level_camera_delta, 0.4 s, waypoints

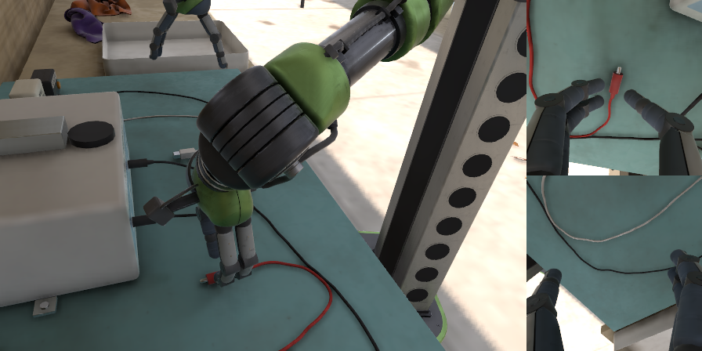R -141 276 805, -3 100 -2, -98 -2 19, 126, tips 0 -75 146, 12 74 147, -12 74 147. L -31 372 333, 0 100 0, -50 0 87, 23, tips 0 21 145, 12 -20 147, -12 -19 147. Base. Camera 412, 3 58 81, 100 -6 0

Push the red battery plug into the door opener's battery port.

R500500500500500500500 L500523500500499501492t500496500i500504500m500505500 B500500500
